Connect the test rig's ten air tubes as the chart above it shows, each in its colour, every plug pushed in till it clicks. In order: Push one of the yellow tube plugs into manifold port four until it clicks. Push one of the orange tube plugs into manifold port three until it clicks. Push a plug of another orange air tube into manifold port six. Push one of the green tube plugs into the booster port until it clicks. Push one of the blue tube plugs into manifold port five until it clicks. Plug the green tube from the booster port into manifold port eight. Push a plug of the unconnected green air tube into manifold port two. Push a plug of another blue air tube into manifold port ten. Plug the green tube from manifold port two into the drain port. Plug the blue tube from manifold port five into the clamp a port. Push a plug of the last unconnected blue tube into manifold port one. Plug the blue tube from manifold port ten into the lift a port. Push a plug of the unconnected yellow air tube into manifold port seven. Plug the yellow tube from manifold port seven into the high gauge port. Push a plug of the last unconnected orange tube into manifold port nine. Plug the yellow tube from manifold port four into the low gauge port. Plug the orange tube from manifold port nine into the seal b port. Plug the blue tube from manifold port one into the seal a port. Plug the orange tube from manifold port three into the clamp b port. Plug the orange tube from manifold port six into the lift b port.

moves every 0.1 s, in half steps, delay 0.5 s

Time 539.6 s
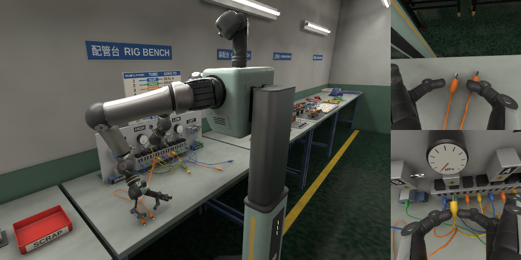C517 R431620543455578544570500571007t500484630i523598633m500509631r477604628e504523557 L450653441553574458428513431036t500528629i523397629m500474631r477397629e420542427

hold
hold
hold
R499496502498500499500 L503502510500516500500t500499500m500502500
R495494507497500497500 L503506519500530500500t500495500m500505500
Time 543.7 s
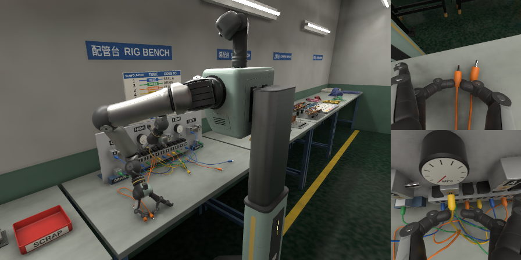C517 R428621548456579543570500571014t500483629i523602629m500515631r477603629e505528561 L450658445544574449416513447007t500516629i523407637m500491631r477403634e420547438

Rm500495500 Lt500484490i500502501m500524482r500504503
Rm500495500
Rt500503499m500499499 Li500493496m500525481r500505503
Rt500508497i500498502m500493495r500497503 Lt500483489m500526480
R502498501t500514493i500496504m500484488r500495504
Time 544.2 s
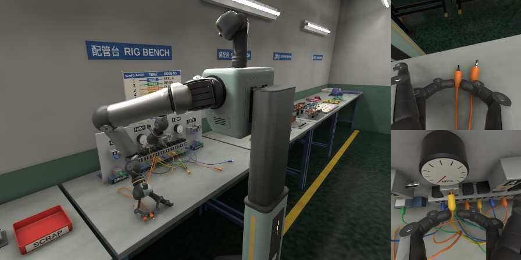C517 R428621548456579543570500571008t500482629i523602629m500508631r477603629e505528561 L450658445544574449417513447007t500516629i523409639m500491632r477404635e420547438

R500500504t500517490i500494505m500479483r500494505 Lt500482488i500499499m500527479r500505503
R497500507t500514492i500494505m500482487r500494505 Li500501501m500528478
R496500511t500514492i500494505m500483487r500494505
R492496514t500514492i500494505m500481486r500494505 Lt500481487i500503502m500528477r500504503
R488496519t500516491i500493505m500479484r500493505 Li500502501r500504503
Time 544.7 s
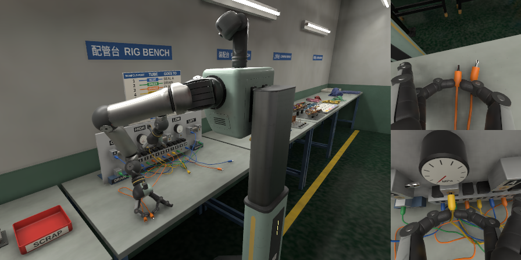C517 R428621547456579543570500571003t500484629i523602630m500504630r477602630e505528561 L450658445545574449417514447007t500516630i523411640m500491632r477406636e420547438

R485494522r500493504
R484494524r500495503
R486494524t500516490i500496503m500478483r500495503 Li500503501
Ri500495503r500494504
Ri500496502r500494503 Li500504502r500505503
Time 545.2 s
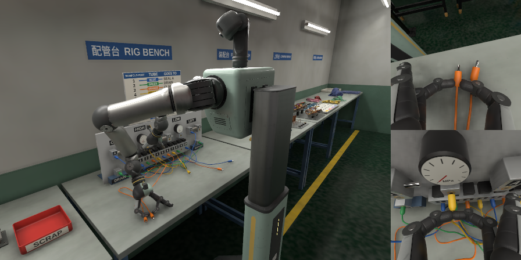C517 R427622548456579543570500572000t500488627i523594637m500500628r477593637e505529561 L450658445545574450417514447007t500516630i523412640m500491632r477407637e420547438

Ri500499500r500497502 Li500505503
Ri500499500r500499500
Ri500497502r500499500
Ri500495502r500499500 L501504498497502503500
Rr500498501
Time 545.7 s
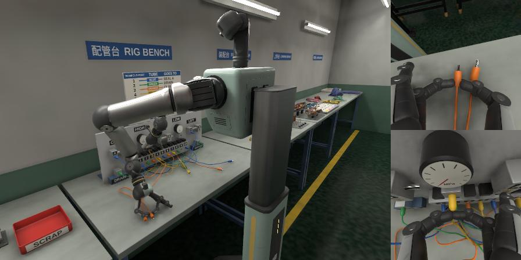C517 R426622548456579542569500572000t500488627i523586642m500500628r477584643e505529561 L450658445545574450417514446007t500516630i523416642m500491632r477407637e420547438

Ri500498501r500497501 Li500488493r500493494
Ri500497501 Li500485490r500490492
Li500485491r500490492
Li500487491r500489490
Li500489491r500494494
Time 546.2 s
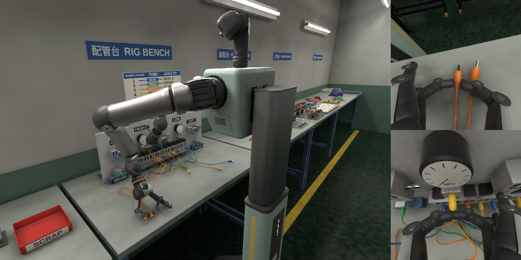C517 R426622548456579543569500572000t500488627i523581644m500500628r477581644e505529561 L451658445545574450417514447007t500516630i523420645m500491632r477408637e420547439

Lr500501500
Li500495495r500502502
Li500494495r500501501
hold
hold
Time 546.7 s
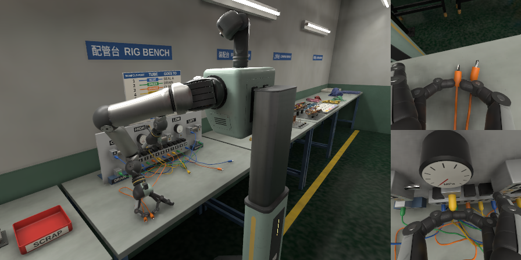C517 R426622548456579542569500572000t500488627i523577645m500500628r477578645e505529561 L450658445544574449416513447007t500516630i523402633m500491632r477398630e420547439

R494494515t500513492i500503499m500482486r500502499
R500494506t500503497i500512494m500498496r500511494
R501494503t500490502i500516491m500518502r500518490
R505490498t500484502i500517489m500524503r500518489
R518478488497506503500t500482502i500515490m500528503r500513491
